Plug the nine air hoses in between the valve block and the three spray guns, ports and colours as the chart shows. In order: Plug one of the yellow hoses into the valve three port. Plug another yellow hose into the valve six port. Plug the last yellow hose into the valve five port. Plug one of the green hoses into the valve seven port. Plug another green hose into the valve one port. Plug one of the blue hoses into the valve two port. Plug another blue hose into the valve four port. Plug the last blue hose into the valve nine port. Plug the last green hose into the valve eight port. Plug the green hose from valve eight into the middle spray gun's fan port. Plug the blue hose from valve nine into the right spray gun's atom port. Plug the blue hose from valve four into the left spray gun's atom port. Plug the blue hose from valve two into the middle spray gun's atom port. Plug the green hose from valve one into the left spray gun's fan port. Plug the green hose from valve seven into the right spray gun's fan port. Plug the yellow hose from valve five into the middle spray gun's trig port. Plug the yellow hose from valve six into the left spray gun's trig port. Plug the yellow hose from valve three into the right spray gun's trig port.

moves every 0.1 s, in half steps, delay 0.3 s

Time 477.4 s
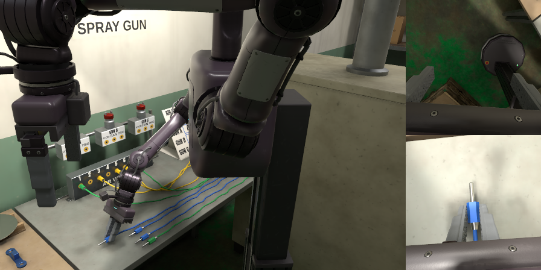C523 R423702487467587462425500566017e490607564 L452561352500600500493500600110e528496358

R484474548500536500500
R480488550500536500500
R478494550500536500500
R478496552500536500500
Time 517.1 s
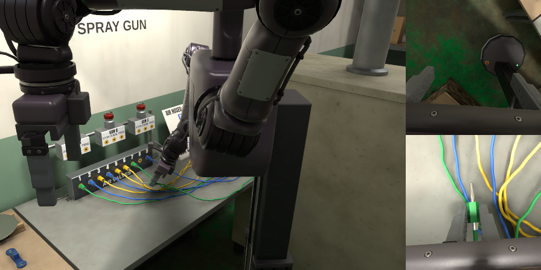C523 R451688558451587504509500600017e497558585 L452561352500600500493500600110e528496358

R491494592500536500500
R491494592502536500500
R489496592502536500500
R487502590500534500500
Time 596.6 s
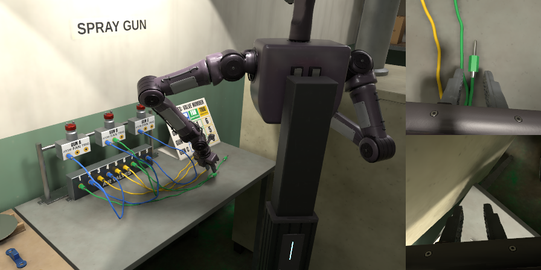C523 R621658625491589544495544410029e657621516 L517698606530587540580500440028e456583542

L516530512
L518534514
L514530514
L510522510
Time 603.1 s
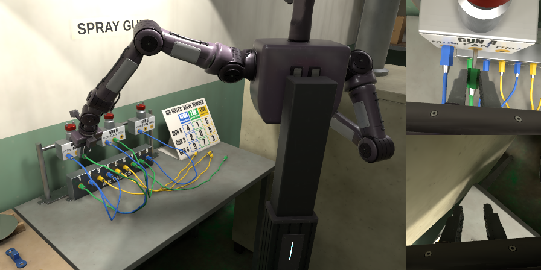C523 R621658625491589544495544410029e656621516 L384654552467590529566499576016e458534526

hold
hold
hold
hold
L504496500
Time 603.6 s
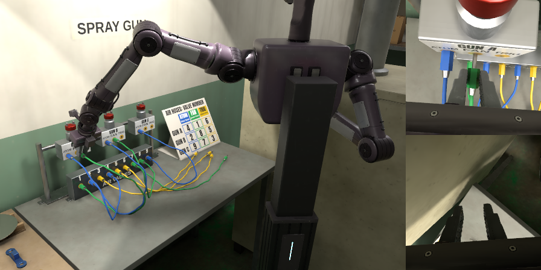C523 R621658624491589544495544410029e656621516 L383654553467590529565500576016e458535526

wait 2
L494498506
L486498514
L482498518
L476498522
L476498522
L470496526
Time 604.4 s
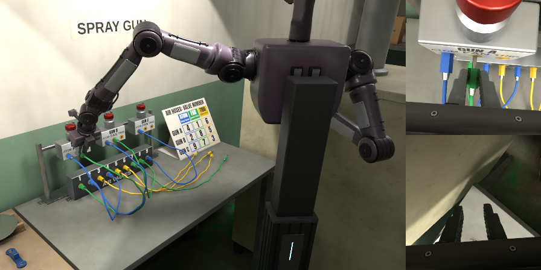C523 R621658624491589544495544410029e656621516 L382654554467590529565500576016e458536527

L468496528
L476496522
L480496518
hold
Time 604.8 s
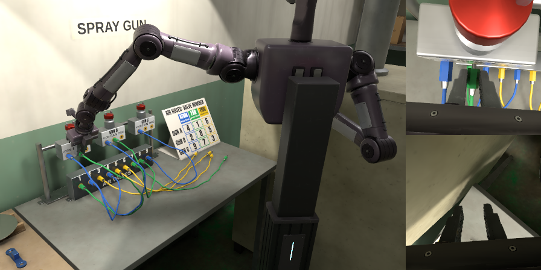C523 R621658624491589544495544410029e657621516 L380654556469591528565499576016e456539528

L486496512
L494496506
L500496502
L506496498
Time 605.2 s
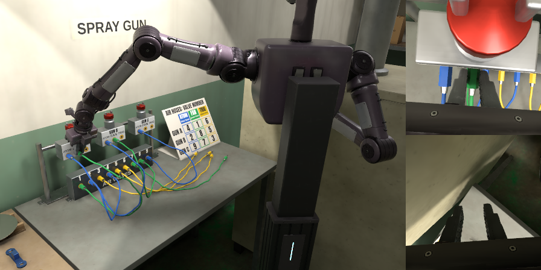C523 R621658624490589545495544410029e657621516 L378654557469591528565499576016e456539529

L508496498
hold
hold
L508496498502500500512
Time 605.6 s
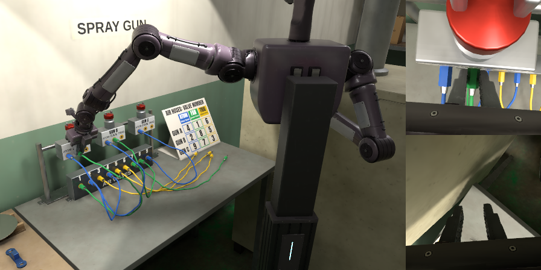C523 R620658625491589544495544410029e656621516 L378654557467590529565500576016e457538528

hold
L508496498500502500500
hold
L508496496
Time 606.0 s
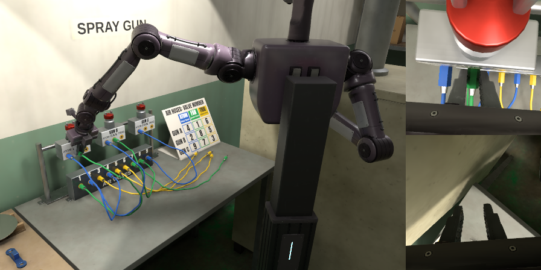C523 R620658625491589544495544410029e655621515 L379654557466589529565500576016e457537527

hold
L502498496
L510488490
L522474482502500502500
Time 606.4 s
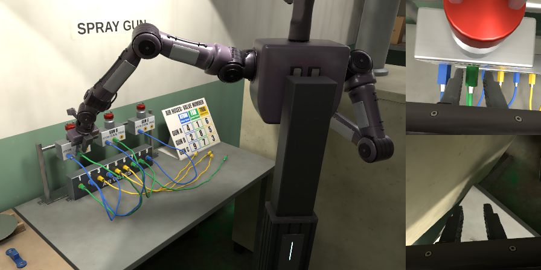C523 R621658625491589544495544410029e655621515 L379654556466589530566500575028e457537527

L538458470504500504500e524452482
L554446462504500504500
L572442473504504504500
L588450497504510504500
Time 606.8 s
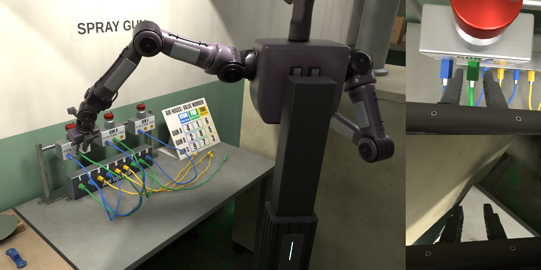C523 R620658625491589544495544410029e656621516 L381652555466589530566500575028e459534525

L590470531502516502500
L589488561500520500500
L585498575500520500500
L585500577500520500500e508480516
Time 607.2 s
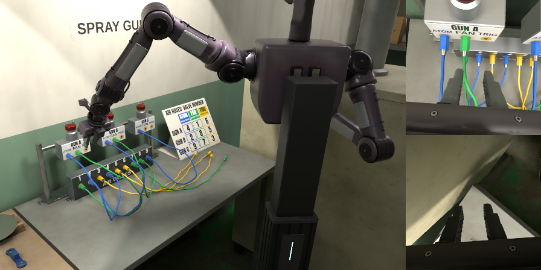C523 R621658624491589544495544410029e656621516 L396640550464587534568500573028e468519520

L587498577500522500500e506484518
L587498575502522500500e504488514
L587498575502520500500
L585498575500520500500
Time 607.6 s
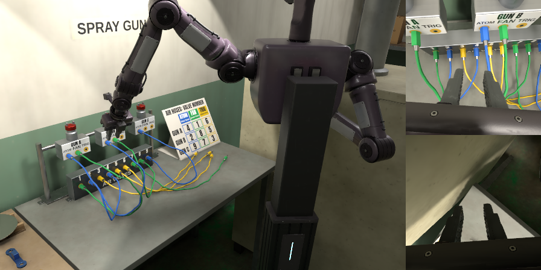C523 R621658625491589544495544410029e656621516 L413639562468587538577500564028e472513522

L585498575500522498500
L587498575500522498500
L587498575500520500500
L587498573500520500500
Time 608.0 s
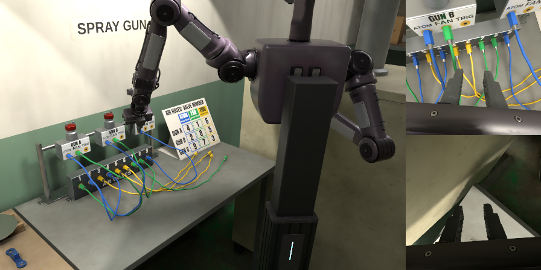C523 R621658625491589544495544410029e656621516 L434639581475587543587500549028e472511525

L587498573502520500500
L587500573502522500500
L587500573500522500500
L587502573500520500500e462548534
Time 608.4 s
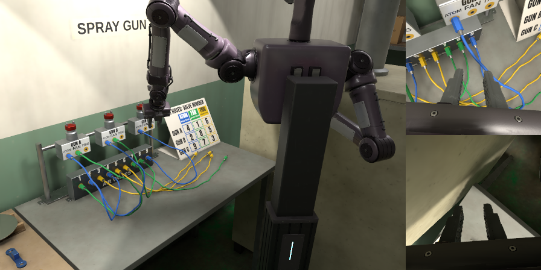C523 R621658625491589544495544410029e656621516 L450639596482587546593500536028e470513528

L587510571500520500500e456562536
L591518567500522500500e454586540
L591528561500524500500
L589536557500524500500
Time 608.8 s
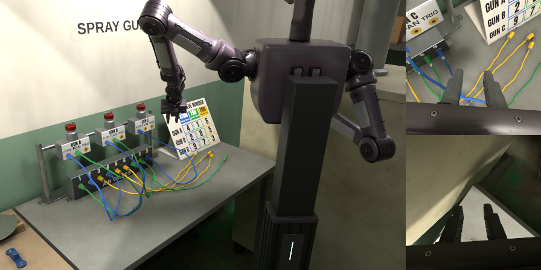C523 R621658625491589544495544410029e657621516 L471639615490587549598500519028e462521533

L586544551500524500500
L586552547500522500500
L586556545502522500500
L588558545502524500500
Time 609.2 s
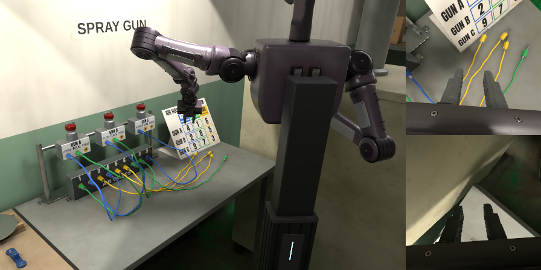C523 R621658625491589544495544410029e657621516 L490646629499587550600500502028e453545542

L588560541500524500500
L588560541500522500500
L584564539500522500500e548584546
L578570535500520500500
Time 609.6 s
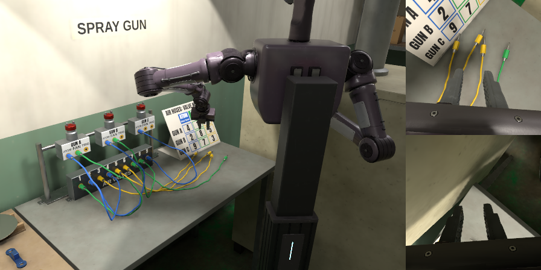C523 R621658625491589544495544410029e657621516 L506656638507587549599500486028e455580549

L564582527502516500500
L548592518502512500500
L530588508
L516578500500502498500
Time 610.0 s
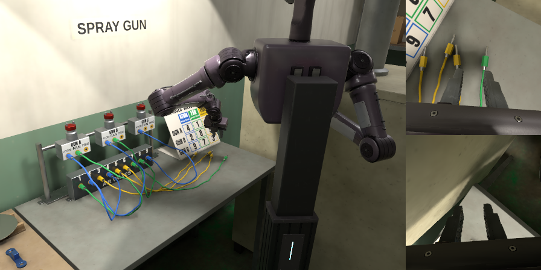C523 R621658625491589544495544410029e657621516 L527673648516587547595500468028e466600558

L506560496
L500538496
L500518498
hold
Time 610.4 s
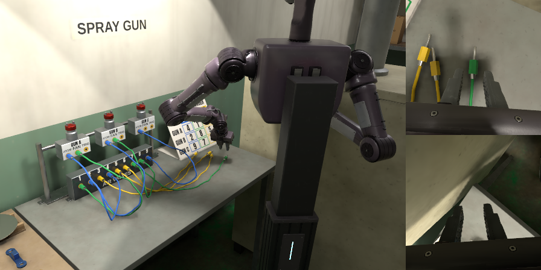C523 R621658625491589544495544410029e657621516 L535692651519587545592499462028e475610561

hold
hold
hold
hold
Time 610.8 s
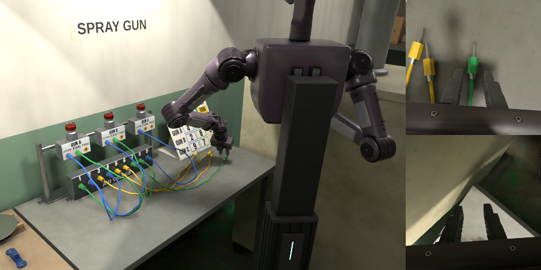C523 R621658625491589544495544410029e657621516 L535698651520587546592499462028e477612561

L500500496
hold
L500498496
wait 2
L502510504502500502500
L506522512
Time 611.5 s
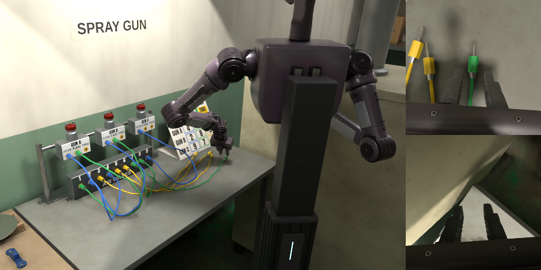C523 R621658625491589544495544410029e657621516 L535698651520587546593499462028e476611561

L510530518502498500500
L510534518
L508530516
L506520512
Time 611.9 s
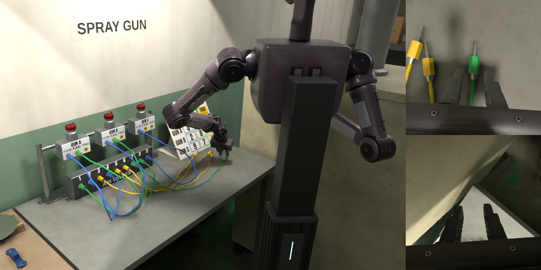C523 R621658625491589544495544410029e657621516 L535700652519587546593500462028e478613562

L504510504
hold
hold
L500498498500500502472
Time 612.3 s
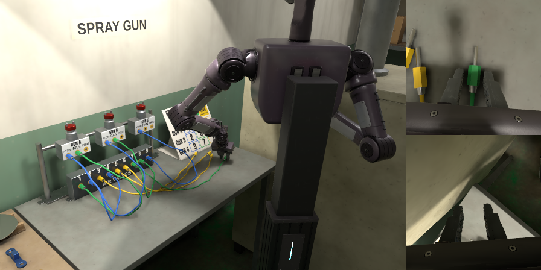C523 R621658625491589544495544410029e657621516 L536707656519586547593500463028e483616565

hold
hold
hold
hold
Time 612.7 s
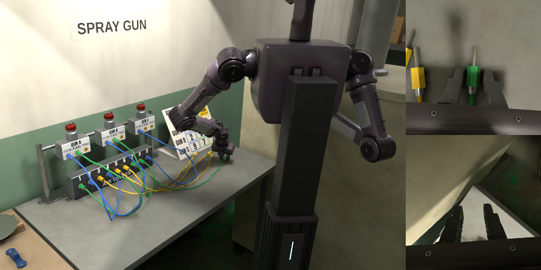C523 R621658625491589544495544410029e657621516 L537708656518586547593501463028e483616565

hold
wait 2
L498484496
L496464494e478484498
L492442490
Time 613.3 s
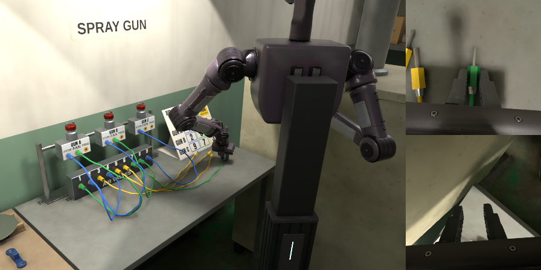C523 R621658625491589544495544410029e657621516 L537708656518587547593501463016e483616565

L490426488
L488412484500498500500
L482404480500496500500
L466408474500490500500
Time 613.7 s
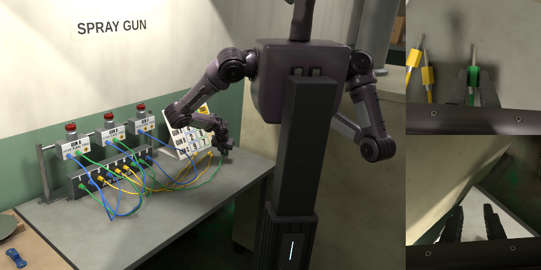C523 R621658625491589544495544410029e657621516 L535698655518586547593501463016e479613564

L450416470500482500500
L434434465500472500500
L422452461500466500500e456442464
L418464461500464500500e460436466
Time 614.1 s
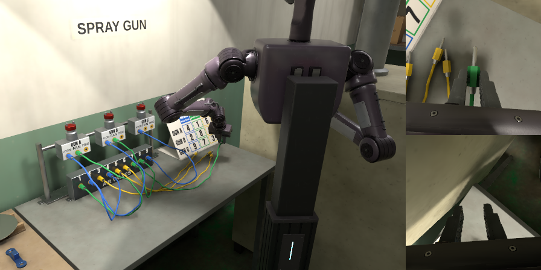C523 R621658625491589544495544410029e657621516 L529678650515586548595501469016e470606559

L418468461498464500500
L420468459498464500500
L420468459500464500500
L420468459500464500500
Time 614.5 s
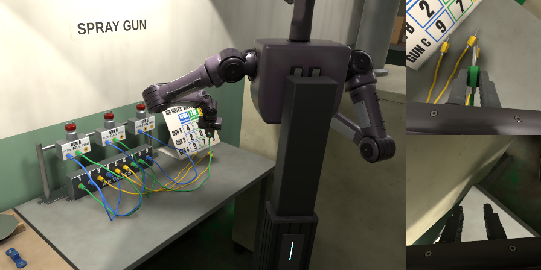C523 R621658625491589544495544410029e657621516 L514669643504586551599501490016e460593551

L422468459500464500500
L422468459500464500500
L420468459500464502500
L420468459500464502500
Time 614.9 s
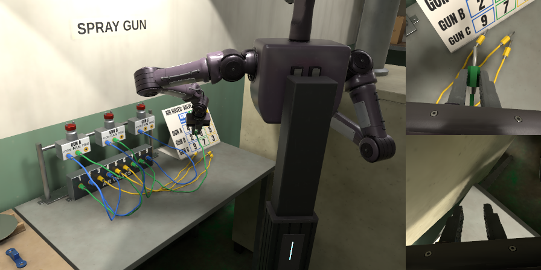C523 R621658625491589544495544410029e657621516 L494661633489586549598500521016e454575545

L422468457500464500500
L422466457500464500500
L420468457500464500500
L420472459500464500500
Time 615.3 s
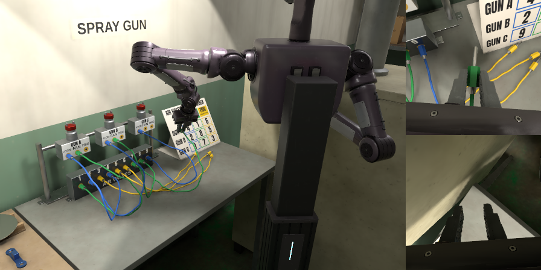C523 R621658625491589544495544410029e657621516 L476655625476586545589501547016e452553544

L422482465498468500500
L430506483498476500500
L442526501500484502500
L462532508500492502500
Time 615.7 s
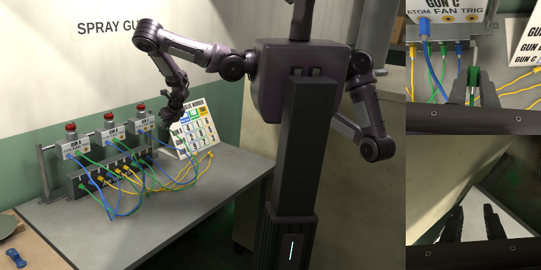C523 R621658625491589544495544410029e657621516 L458649616465586537573500569016e455535544

L480524510
L494510506
L502500500
hold
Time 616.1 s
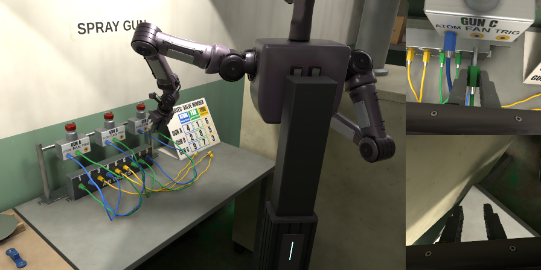C523 R621658625491589544495544410029e657621516 L446654617462587532565501576016e454538544

hold
hold
hold
hold
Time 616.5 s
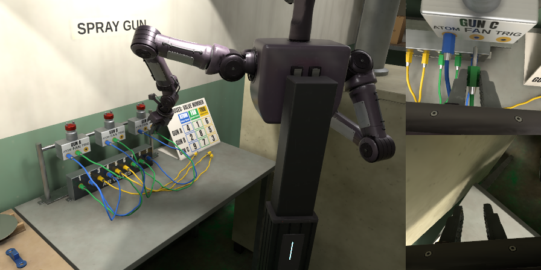C523 R621658625491589544495544410029e656621516 L446655617461586532565501576016e454540544

L502498500
hold
hold
hold
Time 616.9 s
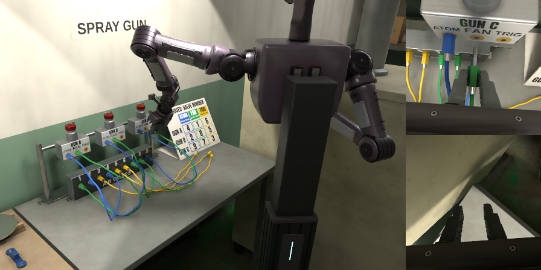C523 R621658625491589544495544410029e657621516 L446655617461586532565501576016e454541544

L498496502
L496496504502500498500
L494496506
L492496506
L492496506
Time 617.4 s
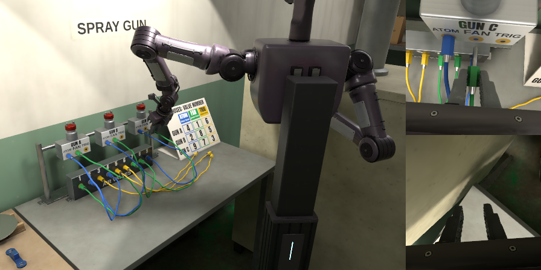C523 R621658625491589544495544410029e657621516 L446655618462586533566501576016e454541544

L492496506
L490498508
L488498510
L486498512
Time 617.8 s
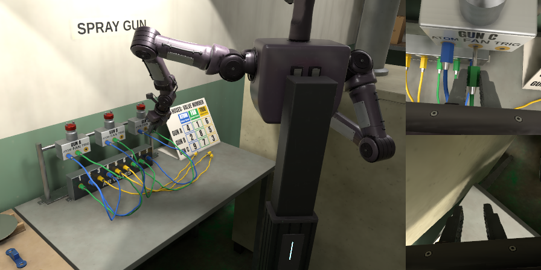C523 R621658625491589544495544410029e657621516 L443655620462587533565500576016e454541544

L484498514
L480498516
L478498518
L476498520
